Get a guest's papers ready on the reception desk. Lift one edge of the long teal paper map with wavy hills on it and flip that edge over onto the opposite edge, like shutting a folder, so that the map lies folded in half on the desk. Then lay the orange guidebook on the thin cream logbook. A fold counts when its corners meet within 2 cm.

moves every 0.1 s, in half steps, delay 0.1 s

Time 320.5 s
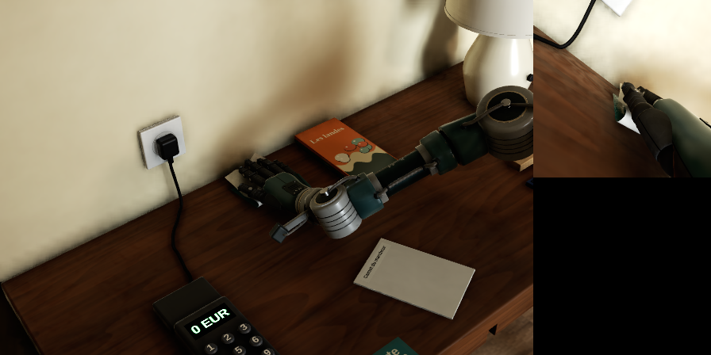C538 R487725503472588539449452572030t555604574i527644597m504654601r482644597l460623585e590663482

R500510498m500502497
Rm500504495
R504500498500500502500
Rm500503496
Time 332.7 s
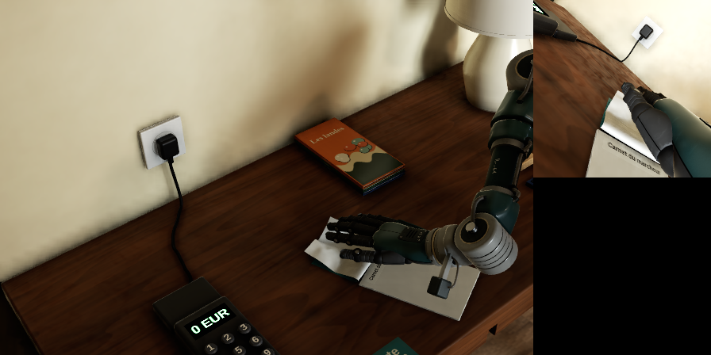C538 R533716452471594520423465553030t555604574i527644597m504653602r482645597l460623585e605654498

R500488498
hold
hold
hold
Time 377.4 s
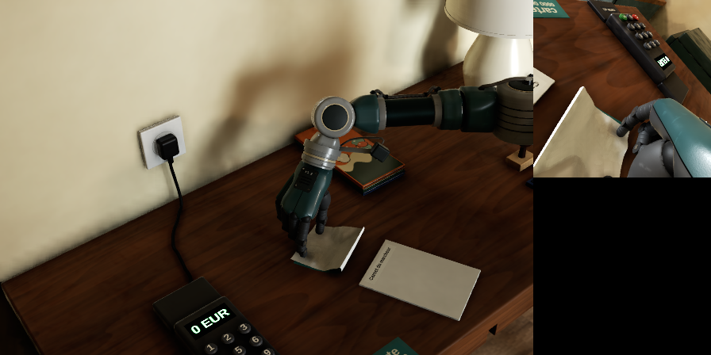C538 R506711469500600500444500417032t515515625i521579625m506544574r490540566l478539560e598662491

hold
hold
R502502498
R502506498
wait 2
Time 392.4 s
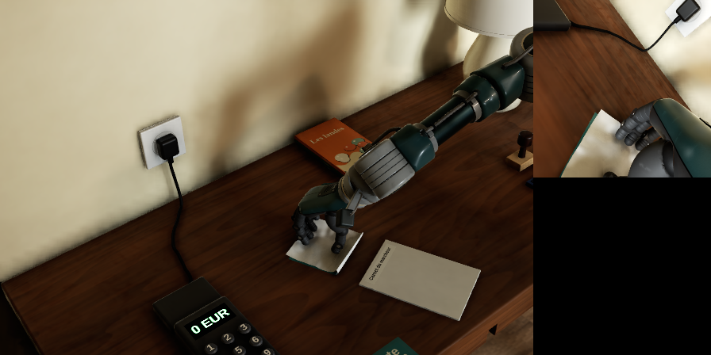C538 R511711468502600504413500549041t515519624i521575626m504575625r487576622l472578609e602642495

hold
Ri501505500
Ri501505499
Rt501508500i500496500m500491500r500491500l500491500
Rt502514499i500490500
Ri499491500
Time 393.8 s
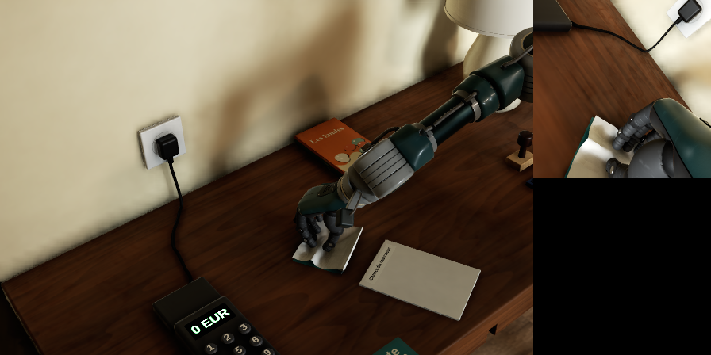C538 R511712468502600504413500549015t517534624i521562625m505566625r488567622l472569609e602642495

Ri500504501
hold
hold
Ri501504501
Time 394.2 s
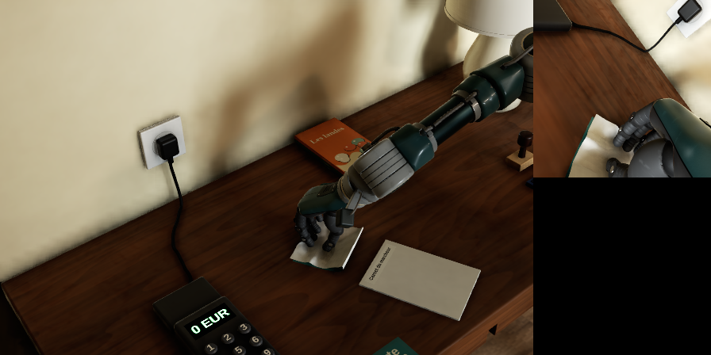C538 R511712468502600504413500549016t517534624i521564625m505566625r488567622l472569609e602642495

Ri501506501
R502500498i501508501
R502494498i501509501
R502484498i501508501
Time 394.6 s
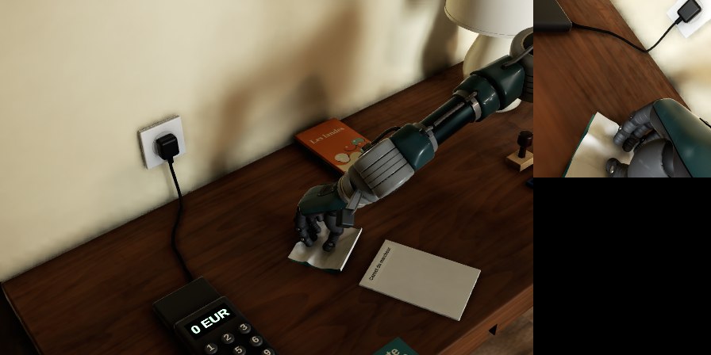C538 R511711468502600504413500549018t517534624i521568625m505566625r488567622l472569609e602642495

R500474498i500501501
R502468498i499495500
R502468498i499493499
R502474498
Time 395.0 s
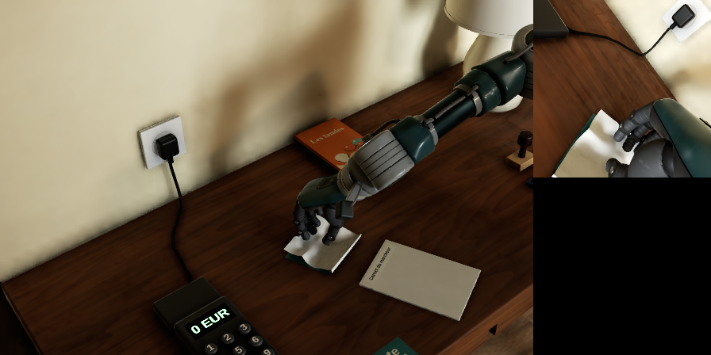C538 R511707468502600504413500549019t517534624i521570626m505566625r488567622l472569609e603641495

hold
Ri500499500
hold
R502496498
R502490498
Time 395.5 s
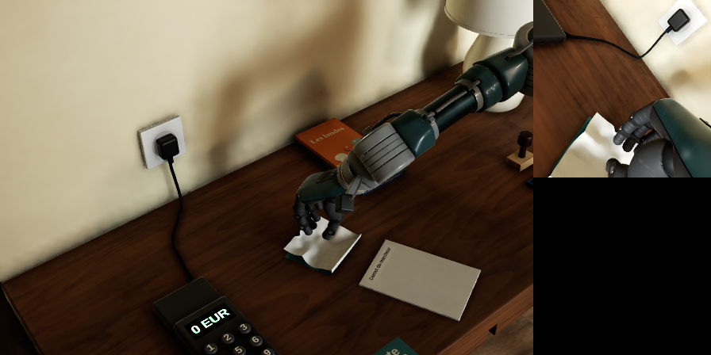C538 R511705468502600504413500549017t517534624i521566625m505566625r488567622l472569609e603640495

R502486498
hold
hold
hold
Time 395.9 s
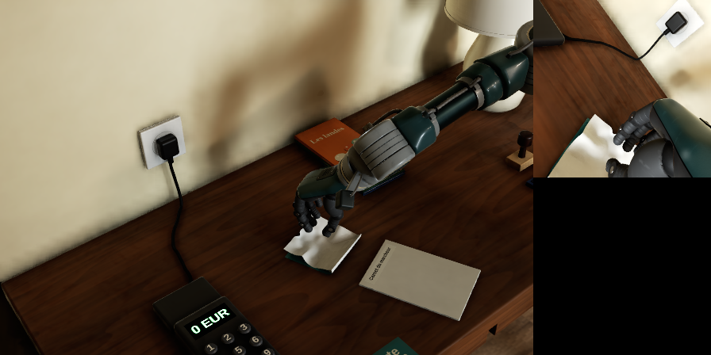C538 R511703468502600504413500549017t517534624i521566625m505566625r488567622l472569609e603639495

Rt499491501i500506500m499507500r500493500l501493500
Rt499489501r500486495l501487498
Rt499489501r501486495l502487497
Rm500502500r501486494l503488496
Ri500501500r502487492l504489495
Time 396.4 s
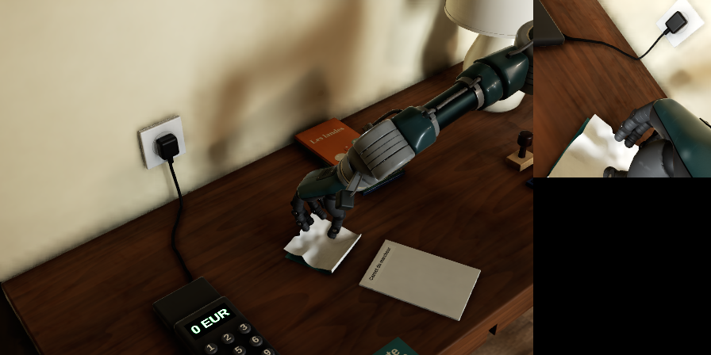C538 R511703468502600504413500549034t516523625i521572626m504572625r488553618l473556607e603639495

Rr502488492l504489495
Rr502488491l505490494
Rr501490491l505491493
Rr500493493l503493494
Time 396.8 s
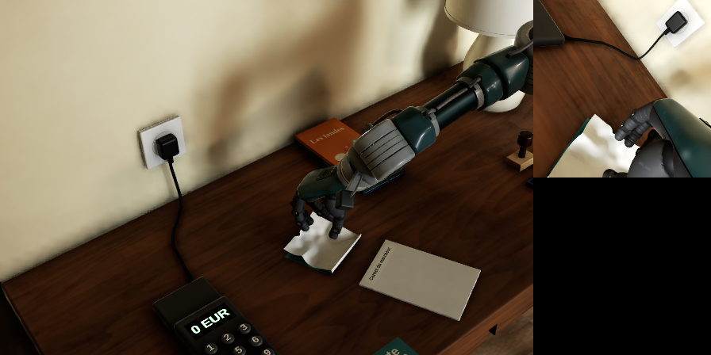C538 R511703468502600504413500549036t516522625i521572626m504572625r490536607l479541599e603639495

Rr501496494l502495495
Rr500498495l502497496
Rr501499496l502498496
Rr500499496l502499496
R504498500500502500500r500500496l502499496
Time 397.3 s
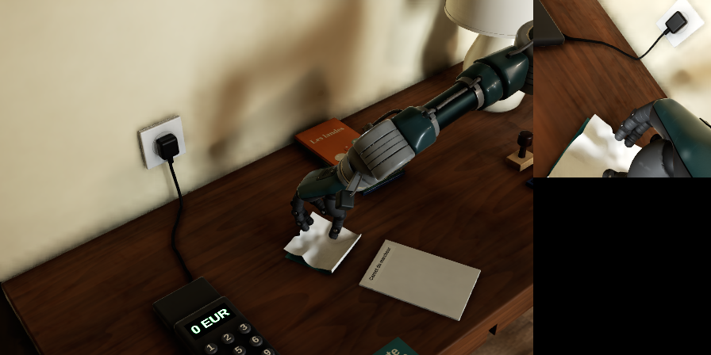C538 R511703468502600504413500549036t516522625i521572626m504572625r491532599l480536593e603639495

R508498505500504500500r500500496l502499496
R513496511500506500500r500500496l502499496
R515494517500508500500r500500496l502499496
R515498519500508502500r500500496l502499496
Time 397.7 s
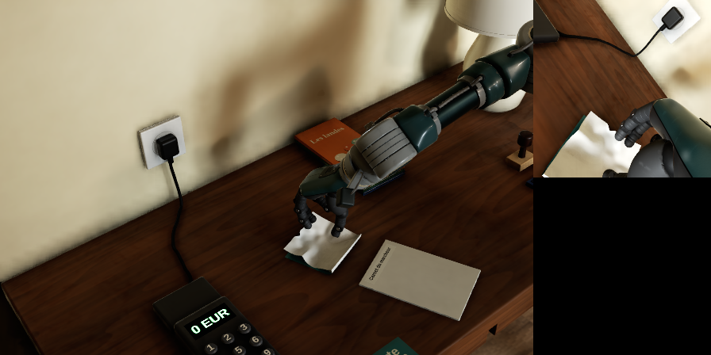C538 R512703470503600504415500552036t516521625i521572626m504572625r491531593l480535588e605639496

R513506517500506502500r500500497l502499495
R509514513502504500500
R503520508
R498524504
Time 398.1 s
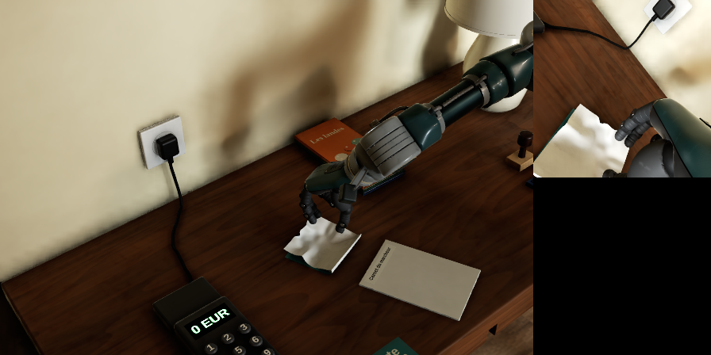C538 R514704473502600504416500555036t516521625i521572626m504572625r491531590l481534583e606640498

R496524502
R496520502
R498514500
R500510500
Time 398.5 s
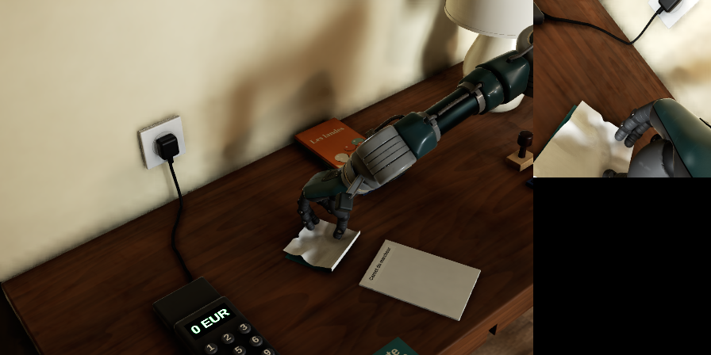C538 R513709474503600504416500555036t516521625i521572626m504572625r491531590l481534583e605642498

hold
hold
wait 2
R502500498
R502504498
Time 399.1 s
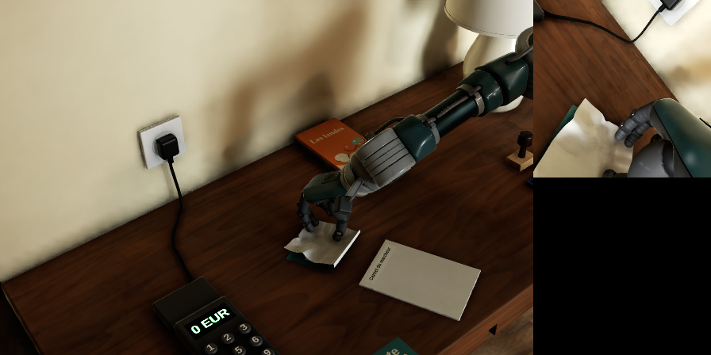C538 R513710474502600504416500555036t516521625i521572626m504572625r491531590l481534583e605643497

R502510498
R502512498
R500512498e496500496
R500514498
